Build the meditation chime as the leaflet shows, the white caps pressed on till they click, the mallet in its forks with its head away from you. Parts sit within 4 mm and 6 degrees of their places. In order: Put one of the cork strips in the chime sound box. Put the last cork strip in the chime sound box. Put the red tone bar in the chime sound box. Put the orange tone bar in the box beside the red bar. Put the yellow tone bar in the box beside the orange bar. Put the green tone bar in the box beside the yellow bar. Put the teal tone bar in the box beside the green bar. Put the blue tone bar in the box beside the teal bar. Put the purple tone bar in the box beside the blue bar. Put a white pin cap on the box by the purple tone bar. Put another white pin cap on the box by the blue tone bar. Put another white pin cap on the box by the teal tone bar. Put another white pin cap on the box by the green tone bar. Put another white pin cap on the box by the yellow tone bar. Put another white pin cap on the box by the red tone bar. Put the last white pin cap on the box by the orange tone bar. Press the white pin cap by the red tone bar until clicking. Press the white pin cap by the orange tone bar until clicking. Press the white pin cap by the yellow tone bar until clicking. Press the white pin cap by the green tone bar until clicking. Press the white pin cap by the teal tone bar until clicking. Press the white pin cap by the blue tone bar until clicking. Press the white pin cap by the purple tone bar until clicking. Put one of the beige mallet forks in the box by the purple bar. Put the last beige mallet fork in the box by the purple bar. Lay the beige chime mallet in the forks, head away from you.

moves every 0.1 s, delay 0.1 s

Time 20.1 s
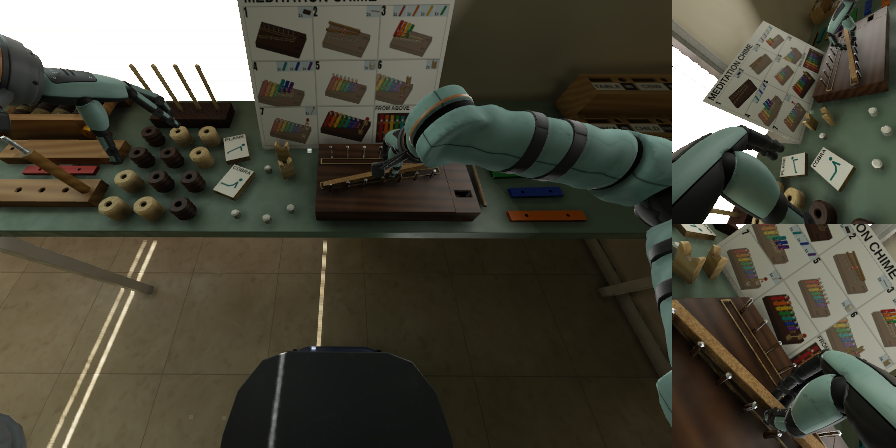C562 R528597333507600501485500599008t512528605i518549606m503550605e601557287 L426567323500600500442500419080t513510603i518411604m503410605e370532244 E501545

R500500499500504500500
R500500499500503500500
R501500499500502500500
R501500499500500501500
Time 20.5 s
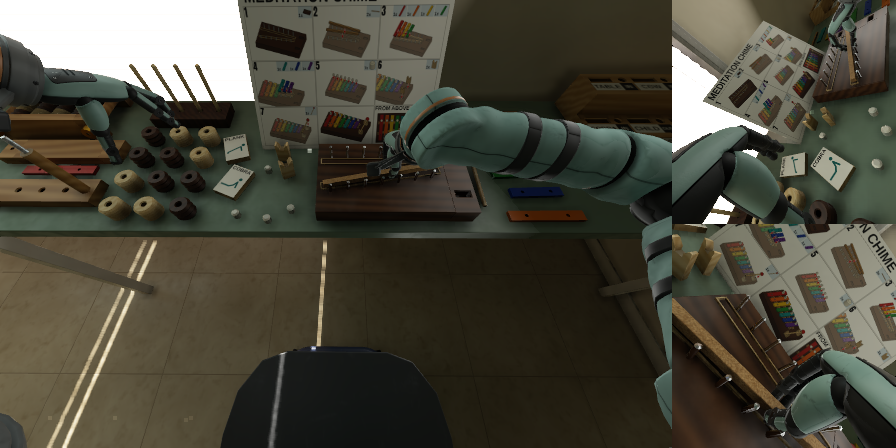C562 R528597333507600501489500599008t512528605i518549606m503550605e600557288 L426568323500600500442500419080t513510603i518411604m503410605e370532244 E501545

R500501499500498501500
R500502498500497502500
R500502498500498504500
R500502499500499505500
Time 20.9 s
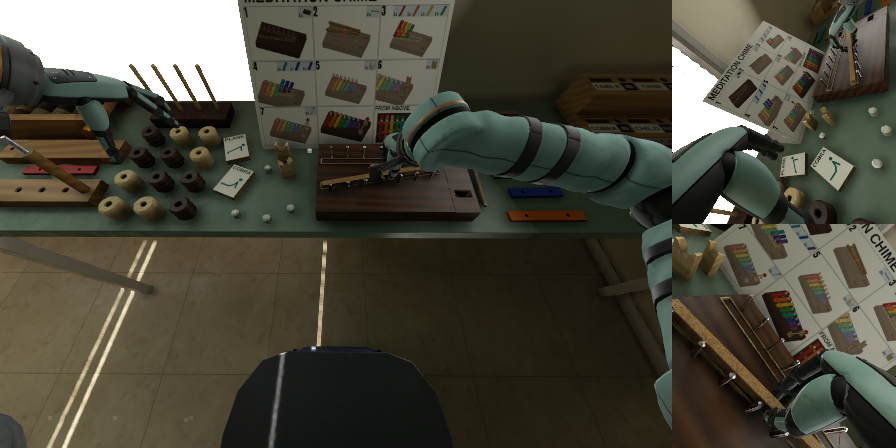C562 R528599333504600500486500599008t512528605i518549606m503550605e601559287 L426568323500600500442500419080t513510603i518411604m503410605e370532244 E501545

R500502499500499505500
R501501499500500504500
hold
hold
